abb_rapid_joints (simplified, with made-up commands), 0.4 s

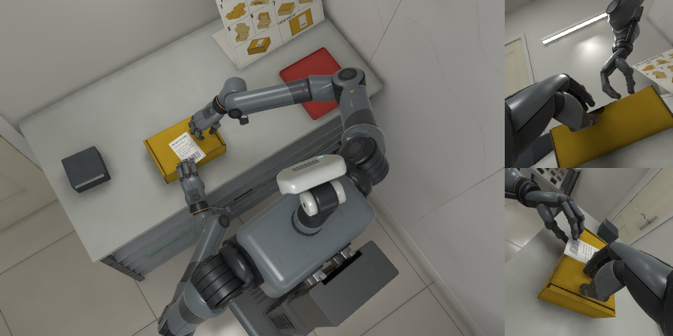R joints 50 49 -73 97 85 -36 -30, 538 -50 96, 1 5 -100, 24 97 6, 21, tips 17 28 123, 25 65 124, 6 65 125, -14 66 121. L joints -2 33 -58 99 71 49 -42, 475 56 84, 82 -36 -44, -47 1 -88, 15, tips 17 -31 124, 25 -63 125, 6 -63 125, -14 -63 121. Torso joints 779. Base. Camera -35 257 1572, 24 -23 -94, -61 -79 4
T_ROB_R: MoveAbsJ [50.1,49.4,-72.9,96.8,84.8,-35.8,-29.6], v10, fine, tool0;
T_ROB_R: g_MoveTo 20.7;
T_ROB_R: Set_thumb [16.6,28.1,123.3];
T_ROB_R: Set_index [25.2,65.3,124.3];
T_ROB_R: Set_middle [5.6,65.3,124.6];
T_ROB_R: Set_ring [-14.3,66.0,121.2];
T_ROB_L: MoveAbsJ [-2.3,33.3,-57.8,99.4,71.5,49.0,-42.3], v10, fine, tool0;
T_ROB_L: g_MoveTo 15.1;
T_ROB_L: Set_thumb [17.0,-31.2,123.7];
T_ROB_L: Set_index [24.9,-62.8,125.1];
T_ROB_L: Set_middle [5.6,-62.8,124.5];
T_ROB_L: Set_ring [-14.0,-63.0,121.3];
Set_torso [778.6];
Set_base [0.0,0.0,0.0];

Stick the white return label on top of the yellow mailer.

T_ROB_R: MoveAbsJ [50.0,48.8,-73.0,95.9,85.1,-35.8,-30.2], v10, fine, tool0;
T_ROB_R: g_MoveTo 21.3;
T_ROB_R: Set_thumb [16.7,27.6,124.2];
T_ROB_R: Set_index [25.0,65.5,124.3];
T_ROB_R: Set_middle [5.6,65.6,124.4];
T_ROB_R: Set_ring [-14.2,66.0,121.2];
T_ROB_L: MoveAbsJ [-1.8,33.0,-57.3,99.2,71.9,48.3,-42.5], v20, fine, tool0;
T_ROB_L: Set_thumb [16.9,-31.2,123.7];
T_ROB_L: Set_index [25.0,-62.7,125.1];
T_ROB_L: Set_middle [5.6,-62.7,124.6];
T_ROB_L: Set_ring [-14.1,-63.0,121.3];
